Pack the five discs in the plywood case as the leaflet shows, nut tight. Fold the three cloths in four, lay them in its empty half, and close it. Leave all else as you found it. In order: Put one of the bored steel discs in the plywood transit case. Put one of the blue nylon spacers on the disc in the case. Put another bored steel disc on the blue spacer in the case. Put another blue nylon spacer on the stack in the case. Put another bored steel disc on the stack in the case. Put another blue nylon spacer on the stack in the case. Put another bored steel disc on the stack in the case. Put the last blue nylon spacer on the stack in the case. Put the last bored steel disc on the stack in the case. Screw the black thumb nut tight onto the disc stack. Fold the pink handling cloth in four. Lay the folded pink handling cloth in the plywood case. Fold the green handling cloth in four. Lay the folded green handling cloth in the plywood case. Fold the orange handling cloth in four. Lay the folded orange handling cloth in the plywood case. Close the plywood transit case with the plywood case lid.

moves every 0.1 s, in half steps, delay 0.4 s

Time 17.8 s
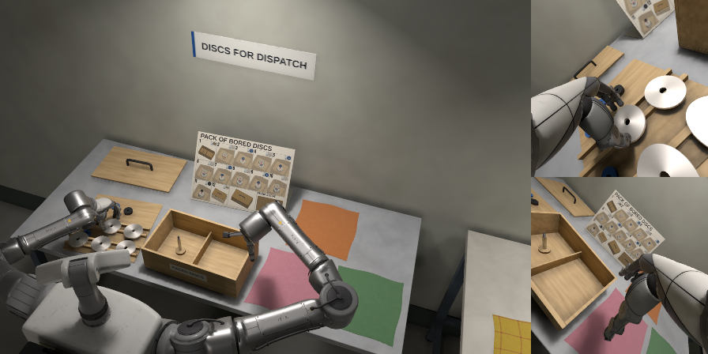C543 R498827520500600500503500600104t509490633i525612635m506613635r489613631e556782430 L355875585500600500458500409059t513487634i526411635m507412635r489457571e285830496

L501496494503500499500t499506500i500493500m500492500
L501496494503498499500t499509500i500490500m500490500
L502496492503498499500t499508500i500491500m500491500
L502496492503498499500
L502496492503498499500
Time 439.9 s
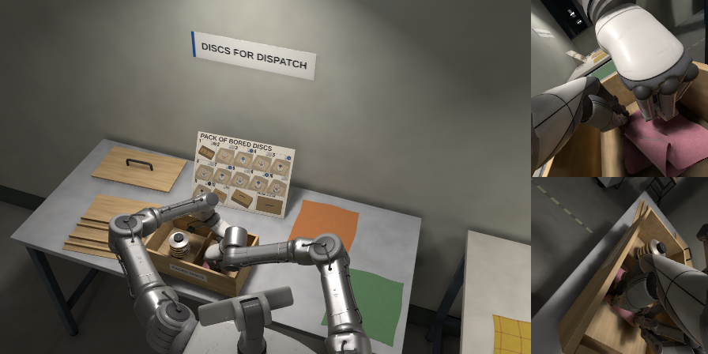C543 R471872523522597505409519537000t517539635i524554635m507555637r489551632e558787475 L480872540514597482409520537000t518452634i528442637m506440632r489446631e402795499

Rt504533486 Lt503473487
Rt504533486 Lt503473487
Rt504533486 Lt503473487
Rt504533486 Lt503473487
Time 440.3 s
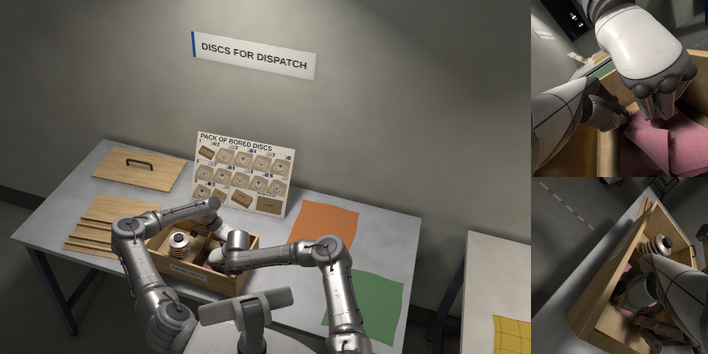C543 R473875522523597505409520537000t517539635i524554635m507555637r489551632e559788475 L483874539515597482409521537000t518452634i528442637m506440632r489446631e403797499

R502498497t504533486 Lt503473487
Rt504533486 Lt503473487
Rt504533486 Lt503473487
R502498497t504533486 Lt503473487
Rt504533486 Lt503473487
Rt504533486 Lt503473487
Rt504531487i497486494m498489495r500501500 Lt503475488i493520491
Rt502517493i499497498m499500497r500509501 L502500497t500490494i496509496m500496501r500492501
R501496498t499497498i501513500m500514499r500516500 Lt498511499i498493499m500489502r500483500
Rt498487499i502518500m501519499r500519500 Lt496522501i497485499m500487502r500481500
R501494498t497483500i501518499m500515499r500512500 L501496498t496524502i497485499m500490502
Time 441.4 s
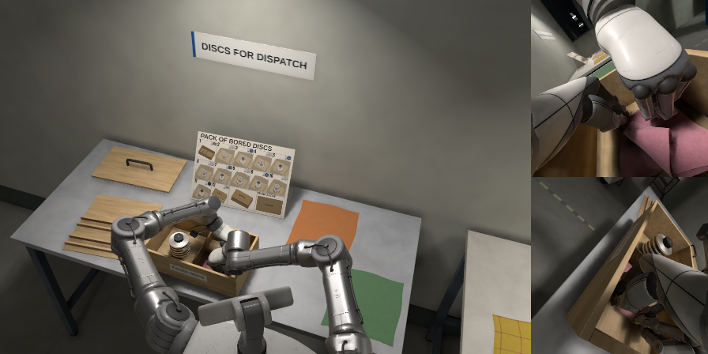C543 R473875522523597505409520537000t517539635i524554635m507555637r489551632e559788475 L483874539515597482409521537000t518452634i528442637m506440633r489446631e403797499

R502494497t498488501i500510500m500509500r500509500 L501494498t497515501i498488499r500494500
R502492497t499496500i500503500 L501492498t499505500i499496500e505494503
R499490497t500501500 L499490497t500499500
R499488497502500501500t500501500 L498486496t500499500
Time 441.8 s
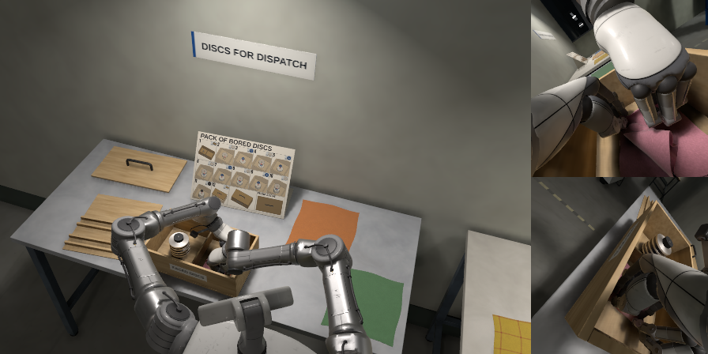C543 R473874522523597504409520536019t516533634i525569635m507569635r489569632e559788475 L483875539515597482409521536019t516465634i526433636m506428635r489429632e403797499

R498482496 L496480500501500503500
R497474498502500504500 L493472500501500505500
R497464498503500506500 L487464502502500508500
R497456498504500509500e514480499 L483454506504500509500
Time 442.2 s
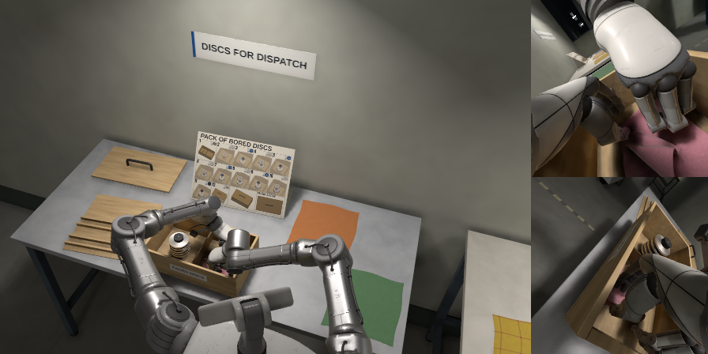C543 R473873522523597505409520537032t515527634i525575635m507575635r489575632e559787475 L482873539515597482409521536032t515474634i525425636m506425636r489425632e402795499

R496448500505500512500e522478499 L481448510505500512500
R495444497504500514500e522482499 L480444511505500512500
R497444498504500514500e522486499 L480444511505500512500
R495446497504500514500e523486497 L481444512504500514500
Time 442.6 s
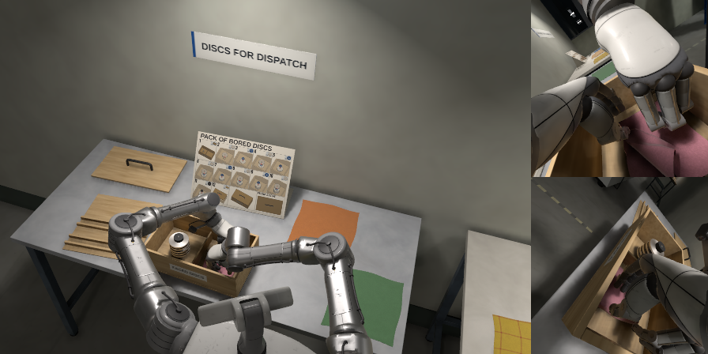C543 R472867522520598507408516537032t515527634i525575635m507575635r489575632e562783475 L480868540511598483408517536032t515473634i525426636m506425636r489425632e400790499

R497448498505500512500 L484446512505500512500
R498460496502500508500 L487458506504502509500
R498470496501500505500 L491470504502502508500
R499480497501500505500 L495480504
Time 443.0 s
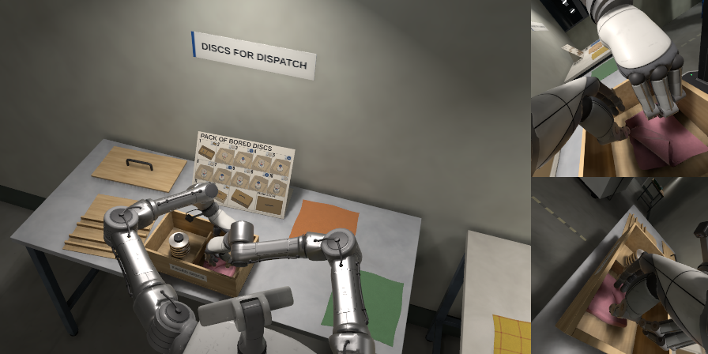C543 R470856523510599510407506537032t515527634i525575635m507575635r489575632e567779474 L475856543503599486407508537032t515473634i525426636m506425636r489425632e399781498

hold
hold
hold
hold
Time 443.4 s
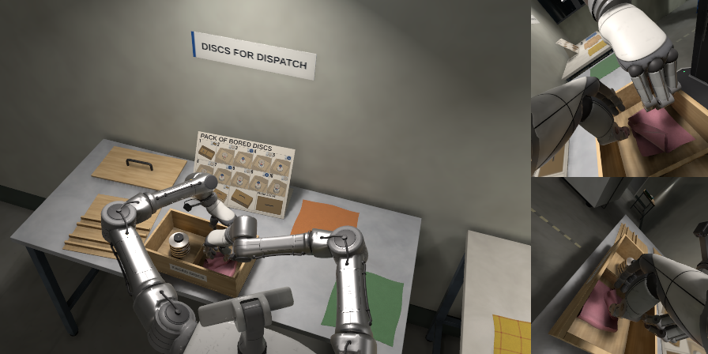C543 R469848523505599511407500537032t515527634i525575635m507575635r489575632e570777474 L472848545496599489407501538032t515473634i525426636m506425636r489425632e400778497

R515492490500502500500t500499500i500501500m500501500
R532486484500504500500
R558480476497506501500
R575476469496510502500e573478482
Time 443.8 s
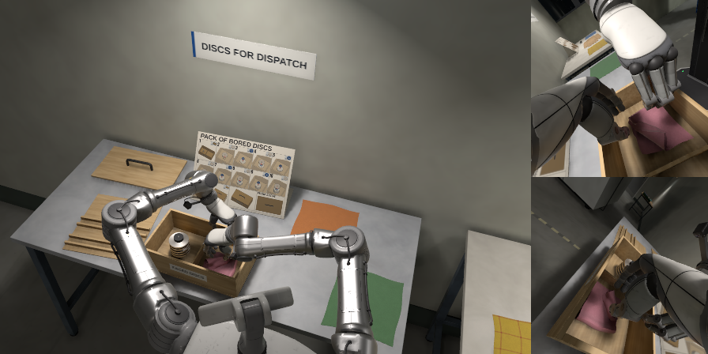C543 R469848523504599512407499537032t515527634i525575635m507575635r489575632e570777474 L472848545496599488407501538032t515473634i525426636m506425636r489425632e400778498

R588474467496512502500e583482476
R592478468495514501500e586488471
R597488472495520501500e586496466
R599494476495526501500e584502463
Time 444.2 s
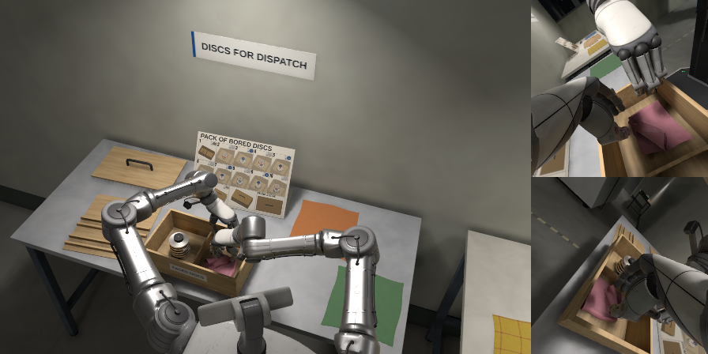C543 R478845520504599511409499541034t514526634i525576635m507576635r489575632e577775473 L472848545496599488407501538032t515473634i525426636m506425636r489425632e400778498

R601500480495528501500e584508458
R601502480496528502500e579508455
R601502480496528502500
R601502480495526501500
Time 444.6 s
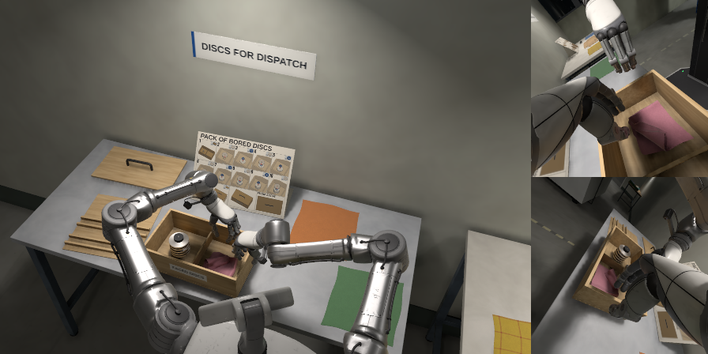C543 R500841514503600508416498554034t514526634i525576635m507576635r489575632e601773464 L472848545496599488407501538032t515473634i525426636m506425636r489425632e400778498

R600504482495526501500
R602504483497528501500
R602504483497528501500
R601504480497528501500e554496439
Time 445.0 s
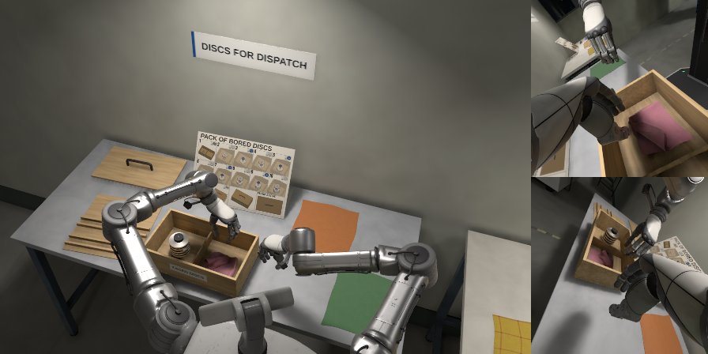C543 R521842510502600504429498570034t514526634i525576635m507576635r489575632e619775454 L472848545496599488407501538032t515473634i525426636m506425636r489425632e400778498

R601504480495528501500e550492437
R600504479495528501500e549498434
R600506479497528501500e546502432
R599508476500528500500e543500430
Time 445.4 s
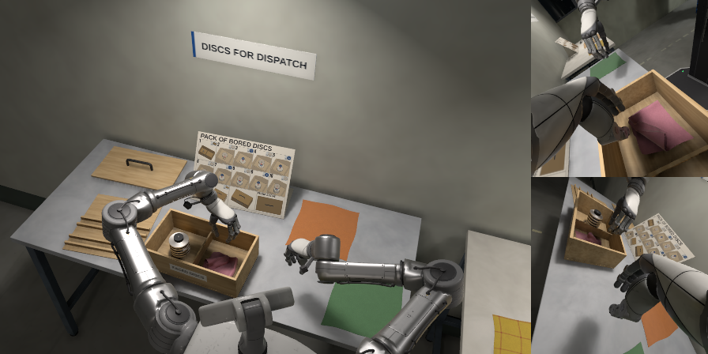C543 R543843507501600502445499583034t514526634i525576635m507576635r489575632e633776440 L472848545496599488407501538032t515473634i525426636m506425636r489425632e400778498

R599510476500528500500e537502431
R597510475498526499500
R598512473499526497500
R597512475501528498500 L499498497
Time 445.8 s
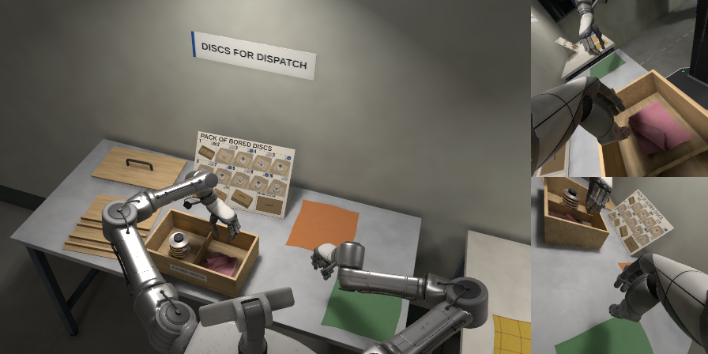C543 R564844503500600500463499593034t514526634i525576635m507576635r489575632e643776425 L472848545496599488407501538032t515473634i525426636m506425636r489425632e400778498

R597512475500530500500
R598512473498528499500
R598512473498528499500
R596512474501528498500e510492446
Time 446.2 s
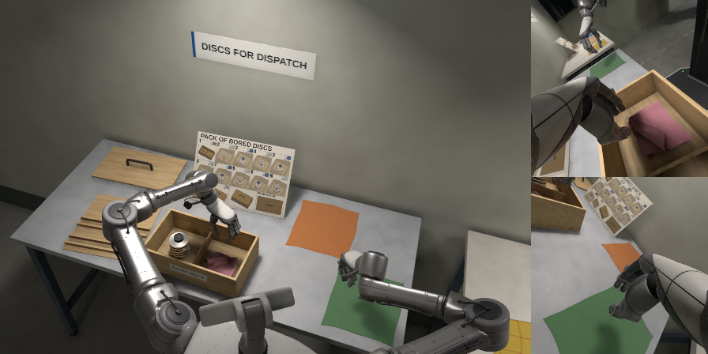C543 R585847498500600501482499598034t514526634i525576635m507576635r489575632e650777410 L472848545496599488407501538032t515473634i525426636m506425636r489425632e400778498

R593512475501526498500
R585510477500524500500
R566508482500520500500
R546504487500514500500
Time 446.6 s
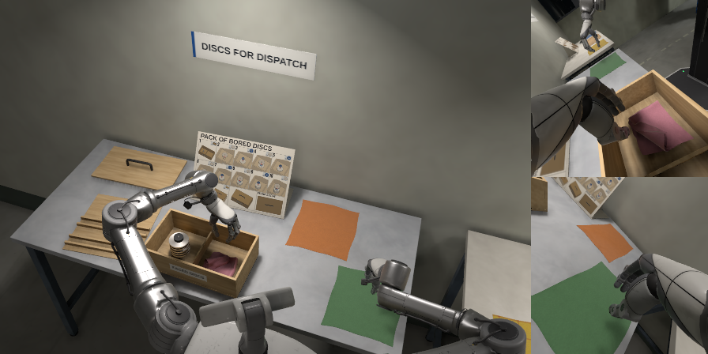C543 R606850494500600500503500600034t514526634i525576635m507576635r489575632e654776396 L472848545496599488407501538032t515473634i525426636m506425636r489425632e400778498

R525500493
R506498497499502497500
hold
hold
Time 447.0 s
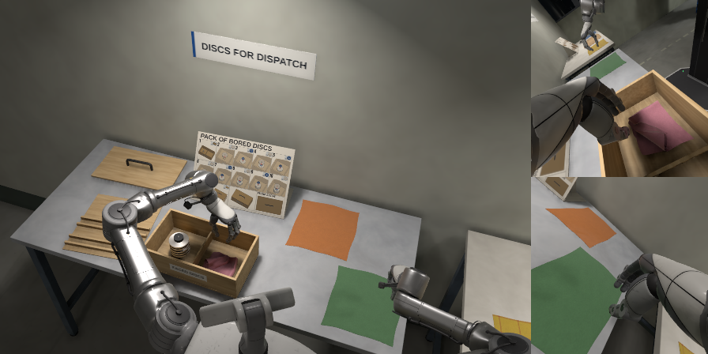C543 R621852490499600500518500598034t514526634i525576635m507576635r489575632e655775388 L472848545496599488407501538032t515473634i525426636m506425636r489425632e400778498

hold
hold
R497500498
hold
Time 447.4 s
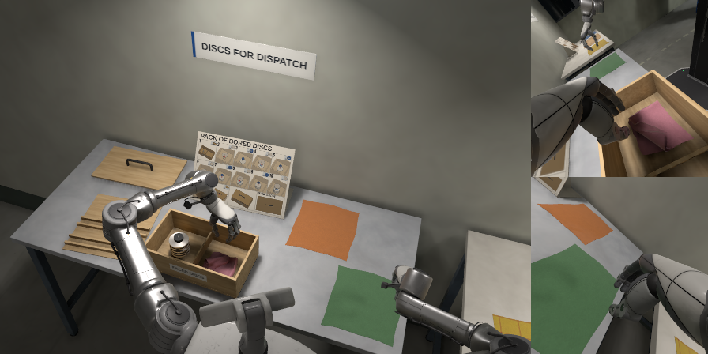C543 R622852490501600500519500598034t514526634i525576635m507576635r489575632e655775388 L472848545496599488407501538032t515473634i525426636m506425636r489425632e400778498

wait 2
Lt500497500i500495500m500499500
Lt503484500i502476500m500487503r500494501
Lt508456492i503450492m500455502r498471502
Lt513436475i503433474m499426486r496451496
Lt513441468m498432475r494439482
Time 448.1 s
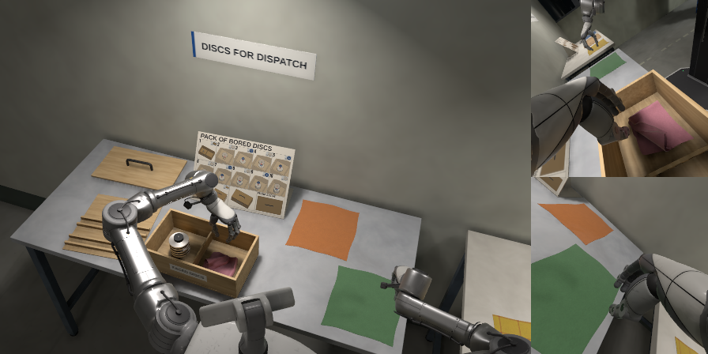C543 R622852490501600500519500598034t514526634i525576635m507576635r489575632e655775388 L472848545496599488407501538032t515473634i525424636m506425636r489425632e400778498

Lt507467478m498459475r494450474
Li500492492m499484486
Lt500499498i499500501m500496496
Lt499507501i493523518m499523516r500505504
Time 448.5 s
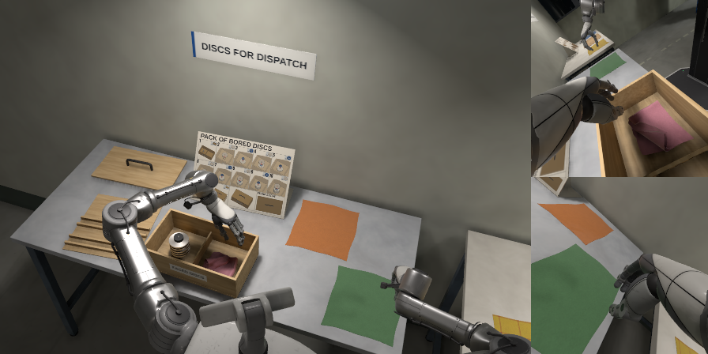C543 R622852490501600500519500598034t514526634i525576635m507576635r489575632e655775388 L472848545496599488407501538041t527411615i528356615m506352626r485374628e400778498

Lt497523497i490559530m499574521r502549522
Lt494542488i492585522m501606486r506596503
Lt494545482i498568505m503582454r507594461
Lt497528482i501541497m503538450r505554442
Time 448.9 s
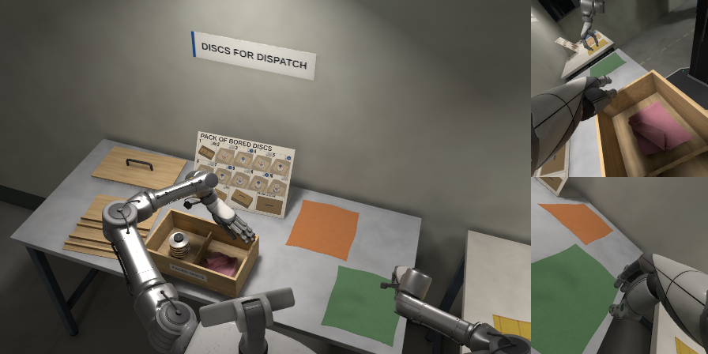C543 R622852490501600500519500598034t514526634i525576635m507576635r489575632e655775388 L472848545496599488407501538035t529400605i526355615m505343618r481347610e400778498

Lr502514461
Lt500503497i500505499m500502492
Lt500501499i500503499m500500498
L497500494t500501499m500500499
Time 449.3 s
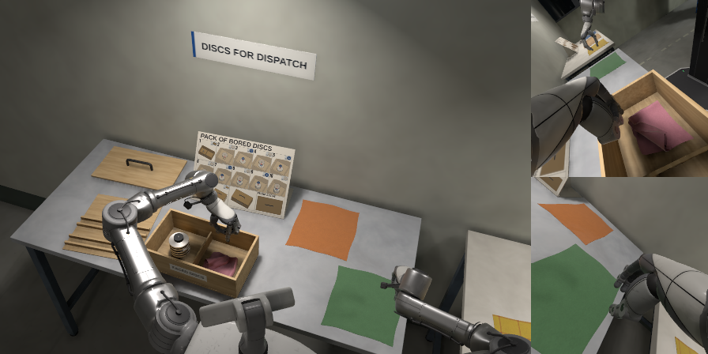C543 R622852490501600500519500598034t514526634i525576635m507576635r489575632e655775388 L472848545496599488407501538000t523449591i519443636m506451589r488455585e400778498

L493504484
L487510474503500499500
L481514464e475494483
L476516457504498498500e466492476
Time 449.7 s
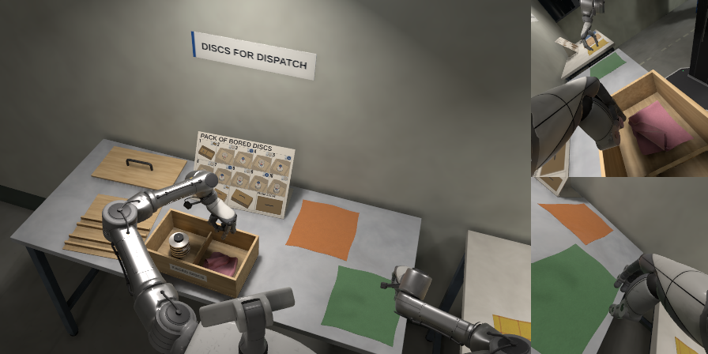C543 R622852490501600500519500598034t514526634i525576635m507576635r489575632e655775388 L472848545496599488407501538000t523452587i519448635m507453581r489457572e399778497

L474518453504498498500e464496475
L474522453504500498500e465496473
L476526457504500498500
L480532463503500499500
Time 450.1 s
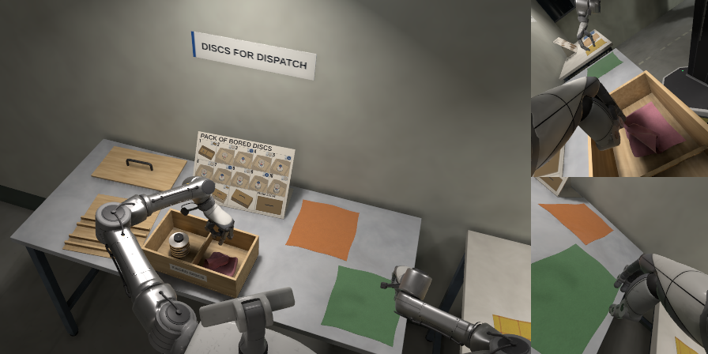C543 R622852490501600500519500598034t514526634i525576635m507576635r489575632e655775388 L469851538496599490407500537000t523452587i519448634m507453580r489457572e393776493

L485538470
L488544477
L491550483
L494552487
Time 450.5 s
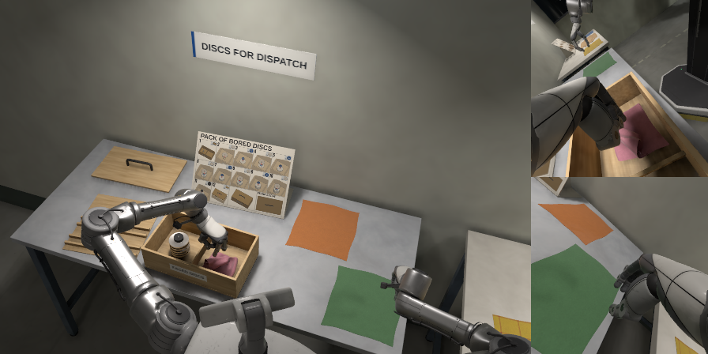C543 R622852490501600500519500598034t514526634i525576635m507576635r489575632e655775388 L464857529497600493407500537000t523452587i519449634m507453580r489457572e386776487

L494552490
L496544491
L495532493
L499518495
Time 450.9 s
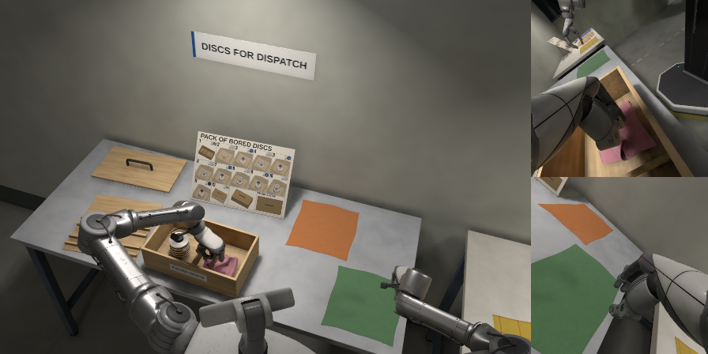C543 R622852490501600500519500598034t514526634i525576635m507576635r489575632e655775388 L462868526497600493407500537000t523452587i519449634m507453580r489457572e385780487

hold
L499500497
hold
hold
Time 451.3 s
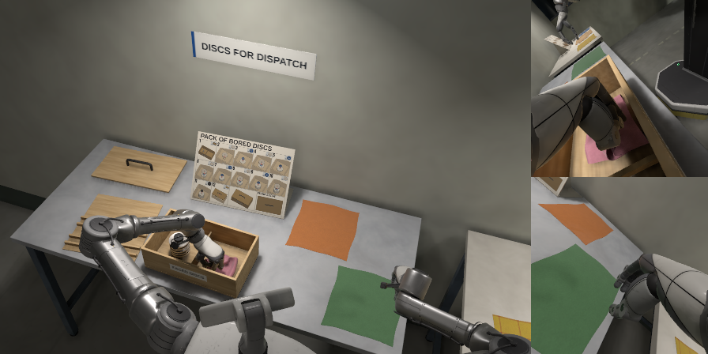C543 R622852490501600500519500598034t514526634i525576635m507576635r489575632e655775388 L461875525498600493407500537000t523452587i519449634m507453580r489457572e385784487

hold
hold
L498498499
hold
L498498499
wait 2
L499498502
L500498507e511496509
L500498512e511500509
L500498516e511506509
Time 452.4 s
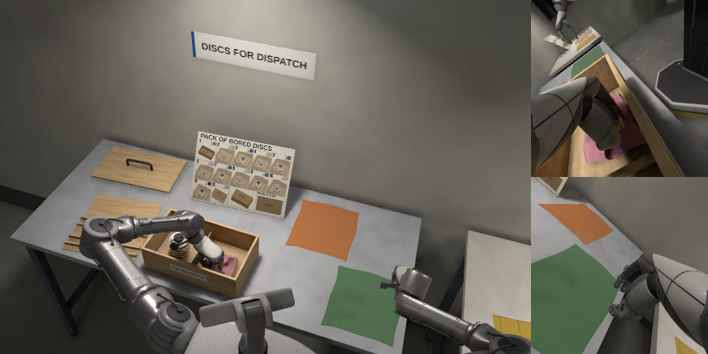C543 R622852490501600500519500598034t514526634i525576635m507576635r489575632e655775388 L461875525497600493407500537000t523452587i519449634m507453580r489457572e385784487

L499498518501500498500e512510511
L501498522
L501498522
L500498521
